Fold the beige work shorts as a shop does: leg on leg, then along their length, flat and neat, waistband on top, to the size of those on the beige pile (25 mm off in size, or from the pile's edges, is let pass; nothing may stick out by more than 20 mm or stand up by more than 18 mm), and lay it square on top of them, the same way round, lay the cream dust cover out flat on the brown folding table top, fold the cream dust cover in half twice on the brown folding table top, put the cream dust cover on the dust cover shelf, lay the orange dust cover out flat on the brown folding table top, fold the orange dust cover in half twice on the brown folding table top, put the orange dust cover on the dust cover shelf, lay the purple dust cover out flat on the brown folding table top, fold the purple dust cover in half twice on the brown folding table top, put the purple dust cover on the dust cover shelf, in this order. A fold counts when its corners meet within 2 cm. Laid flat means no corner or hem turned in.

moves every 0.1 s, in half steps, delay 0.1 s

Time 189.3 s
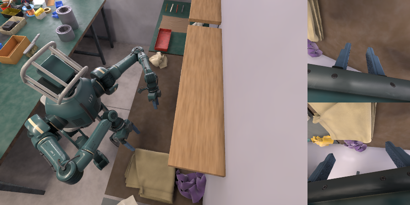C559 R477731319558575468518527595110e408690269 L506742391516593468525528593034e473711477

R488458431518500494500 L485480582523512508500
R487460429516500495500e431520448 L487482581523512508500
R487462429514500496500 L488484579523512508500
R487464429514500496500 L489486578520512507500
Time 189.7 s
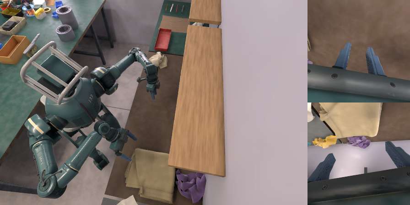C559 R474721304561576478518513597110e394693258 L502738408508598482533515593034e468715480

R487466429514500496500 L489486578520510507500e477504513
R490470434514500496500 L491486572518508508500e475492517
R493474444511500496500 L493488560516508504500e475482517
R494480457508500498500 L495492547514506504500e477476516
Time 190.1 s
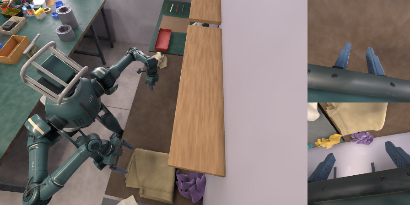C559 R472714290563577487518502598110e381695252 L500735423502600494540505591034e462715483

R495486471 L496496533509504504500e484478509
R498492485502500499500 L500498516e493492504
Le498498501
hold
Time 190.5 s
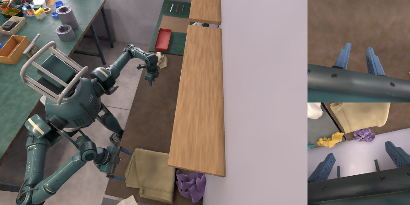C559 R471712284564576489518499598110e378696251 L499734429500600499543501590034e460712484

hold
hold
hold
L499500498
hold
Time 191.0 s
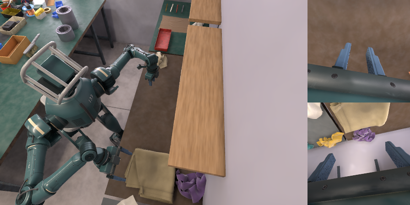C559 R471712284564576489518499598110e378696251 L499734429500600499543501590034e460712484

L499500498
hold
hold
R500508493505506501500
R503516485512512505500
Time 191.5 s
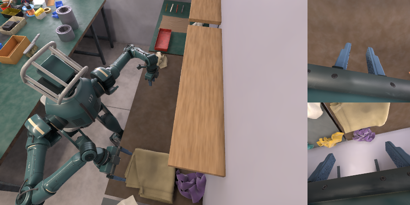C559 R471712284563577489519498598110e378696251 L499734429500600499543501590034e460712484

R505524476517520509500
R506528474519524510500
R506530471521526509500
R505530469524526509500
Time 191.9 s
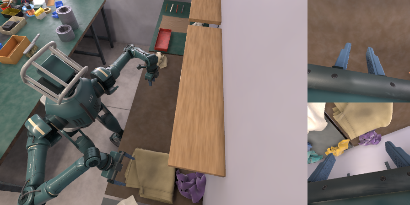C559 R473718278556582490536486592110e380698251 L499734429500600499543501590034e460712484

R506530471525526511500
R506528471522526510500
R505530472522528510500
R506528474522528510500
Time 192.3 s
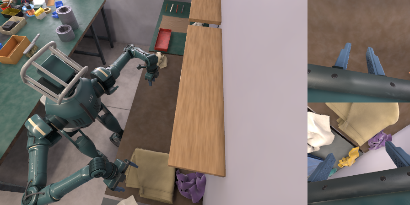C559 R474724272548588495555474579110e381701251 L499734429500600499543501590034e460712484

R506528474524526509500
R507528475524526509500
R507526475522526510500
R506524478522526510500
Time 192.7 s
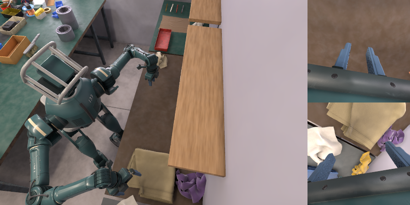C559 R475730266540592502572467561110e384704252 L499734429500600499543501590034e460712484

R506526478524526509500
R507526480522526510500
R506524483522526510500
R505524485522526510500
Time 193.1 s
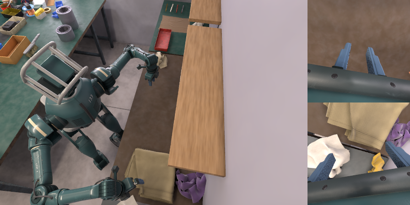C559 R477736262534593511585465539110e387706253 L499734429500600499543501590034e460712484

R505522485521526509500
R505522488523526508500
R506522490524526509500
R506522490522526510500
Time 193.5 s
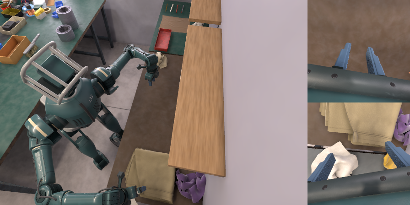C559 R478741260530593522593466515110e389709254 L499734429500600499543501590034e460712484

R504520491522526510500
R505522493522526510500
R508534491524524509500
R514548488523522508500
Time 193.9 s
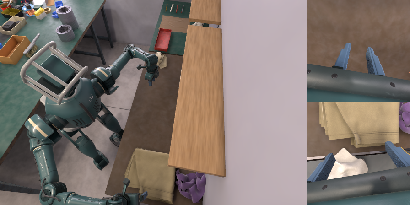C559 R479747258528591532596474492110e393711256 L499734429500600499543501590034e460712484

R517560486525522507500
R517568486526520506500
R515564489524518505500
R512552493521516504500
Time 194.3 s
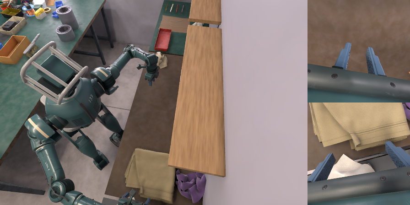C559 R483760255529585544595482473110e399717261 L499734429500600500543501590034e460712484

R508536498515512503500
R504524500510508501500
R503512501504506500500
hold
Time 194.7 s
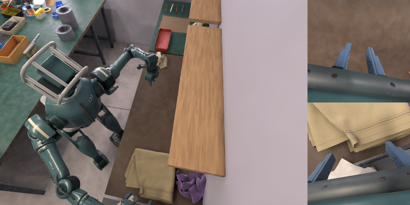C559 R484766255531581550593486465110e402720263 L499734429500600499543501590034e460712484

R500500500500500500500
hold
hold
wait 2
R499498498
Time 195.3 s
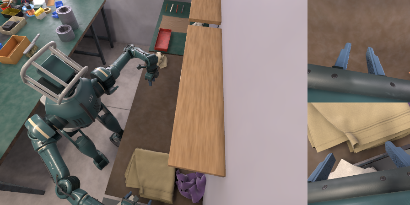C559 R484766255531581550593486465110e402720263 L499734429500600499543501590034e460712484

R501498497
hold
hold
hold
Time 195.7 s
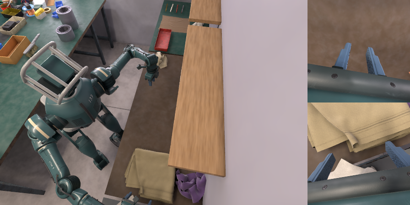C559 R484766254531581550593486465110e402720263 L499734429500600499543501590034e460712484

R499500503497498502460
R500500504493498504460
R502498508487496505460
R502498511483494507460
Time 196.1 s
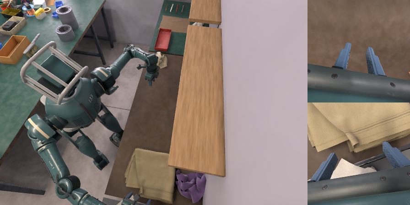C559 R485766255528584546593486467090e402719263 L499734429500600499543501590034e460712484

R502498511482494508460
R502496511483494507460
R502496511483494507500
R502498508482494508500
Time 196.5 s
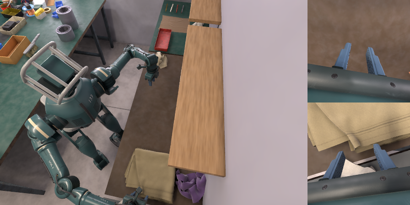C559 R485765258522591535596488473054e402717263 L499734429500600499543501590034e460712484

R503498510482494508500
R503496510483494507500
R502496508485494506500
R502498508487494505500
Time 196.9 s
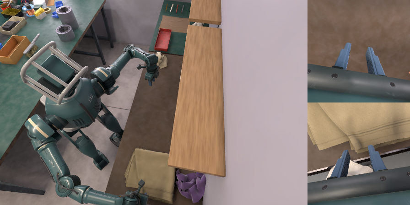C559 R485764260515596524597490479041e404714264 L499734429500600499543501590034e460712484

R501498506489496504500
R500498504493498504500
R499500503
hold
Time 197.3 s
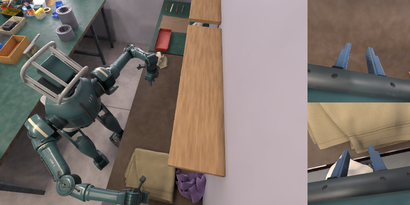C559 R486764261512598518598491482041e406713265 L499734429500600499543501590034e460712484

hold
hold
R500506500
R501512502
R501520502
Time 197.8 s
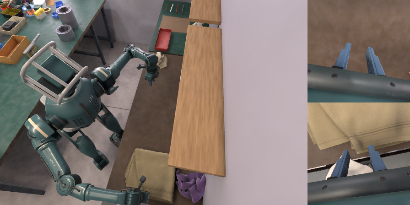C559 R486766261512597519598491482041e405714265 L499734429500600499543501590034e460712484

R501526502
R501526502
R502522503
R502516503
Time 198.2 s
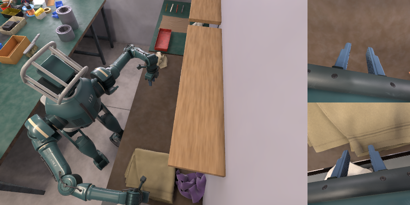C559 R486771261512597519598491482041e406717266 L499734429500600499543501590034e460712484

R501512502
hold
hold
hold
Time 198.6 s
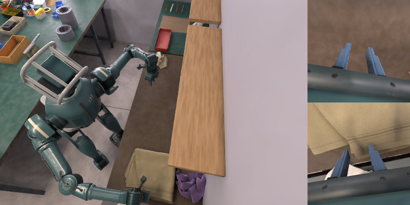C559 R486772262512597519598491482041e406717266 L499734429500600499543501590034e460712484

R500500500500500500497
R500500500500500500497
R500500500500500500497
R500500500500500500497
R500500500500500500497
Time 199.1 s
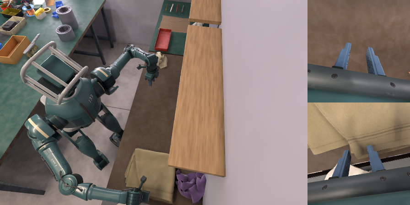C559 R486772262512597519598491482035e406717266 L499734429500600499543501590034e460712484

R500500500500500500497
R500500500500500500497
R500500500500500500497
R500500500500500500497
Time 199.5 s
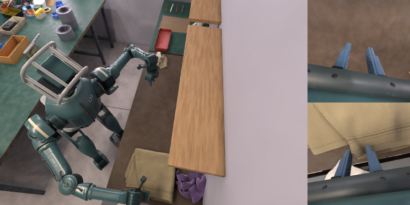C559 R486772262512597519598491482029e406717266 L499734429500600499543501590034e460712484

R500500500500500500497
R500500500500500500497
R500500500500500500497
R500500500500500500497
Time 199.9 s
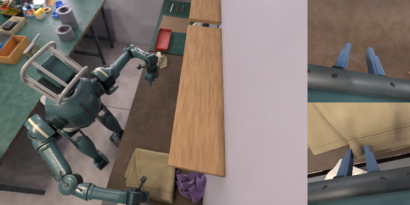C559 R486772262512597519598491482022e406717266 L499734429500600499543501590034e460712484

R500500500500500500497
R500500500500500500497
R500500500500500500497
R500500500500500500497
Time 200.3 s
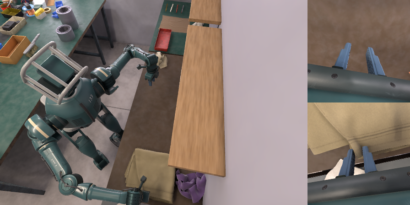C559 R486772262512597519598491482017e406717266 L499734429500600499543501590034e460712484

R500500500500500500497
R500500500500500500497
R500500500500500500497
R500500500500500500497
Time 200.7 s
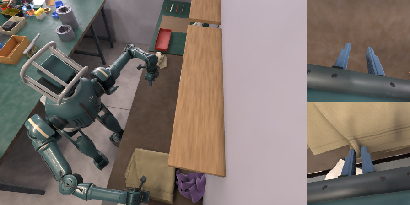C559 R486772262512597519598491482011e406717266 L499734429500600499543501590034e460712484

R500500500500500500497
hold
R500500500500500500497
hold
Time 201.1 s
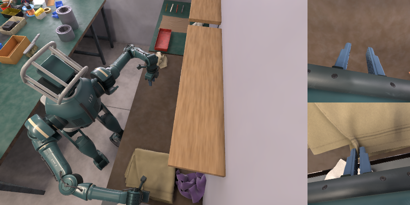C559 R486772262512597519598491482003e406717266 L499734429500600499543501590034e460712484

hold
hold
hold
R500500500500500500506
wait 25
R499500498498500497500
R497500499498500492500
R496500500497500488500
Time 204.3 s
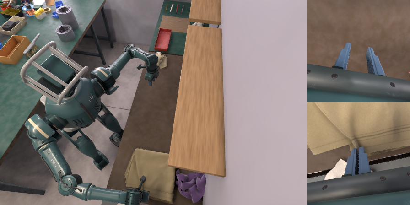C559 R486772261515597518598488482003e404718264 L499734429500600499543501590034e460712484

R496500500498500485500
R496500500497500483500
R497500502497500483500
R496500500497500483500
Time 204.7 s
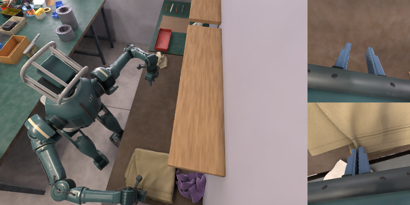C559 R485772262526595516596476482003e396720259 L499734429500600499543501590034e460712484

R494500501497500483500
R494500501497500483500
R496500500497500483500
R496500500497500483500
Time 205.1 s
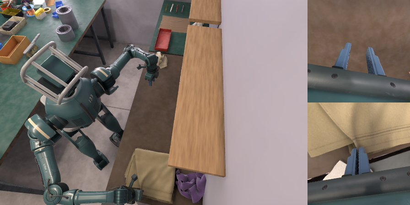C559 R484772262538591514592464483003e388722256 L499734429500600499543501590034e460712484

R496500500495500484500
R497500502497500483500
R497500502497500483500
R496500500497500483500
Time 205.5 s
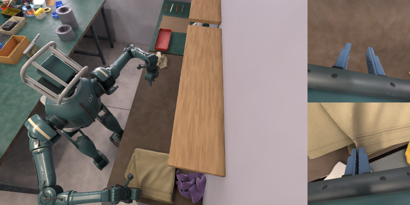C559 R483772262550586511586452484003e381725253 L499734429500600499543501590034e460712484

R496502500497500483500
R497502499497500483500
R497500499495500484500
R497500502497500483500
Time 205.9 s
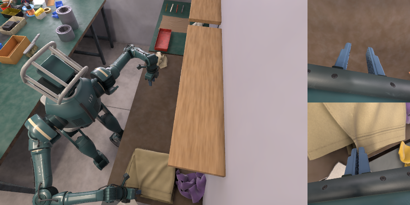C559 R482772262560579509580441485003e374727252 L499734429500600499543501590034e460712484

R494500501497500483500
R496502500496500481500
R497502499497500483500
R497500499496500486500
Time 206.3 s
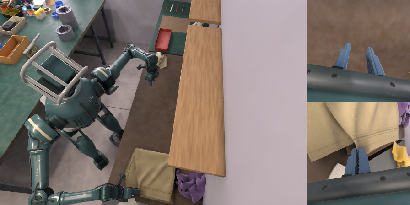C559 R481773262571570508570430487003e368730252 L499734429500600499543501590034e460712484

R496500500497500488500
R497500499498500489500
R497500499499500494500
hold
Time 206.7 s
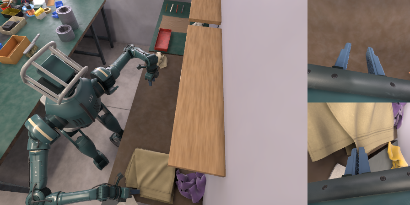C559 R480773262575566507566426488003e365731252 L499734429500600499543501590034e460712484

R500500500499500498500
hold
hold
R500500500500500500514
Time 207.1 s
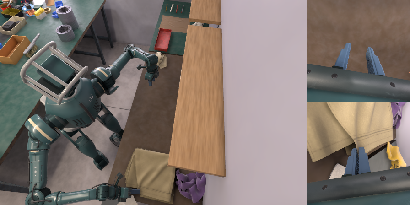C559 R481773262576565507565425488003e364732252 L499734429500600499543501590034e460712484

R500500500500500500511
hold
hold
hold
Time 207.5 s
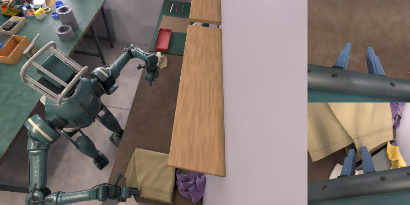C559 R481773262576565507565425488014e364732252 L499734429500600499543501590034e460712484

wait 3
R491498501
R481496499501500502500
R474492494504500502500
R473486493505498504500
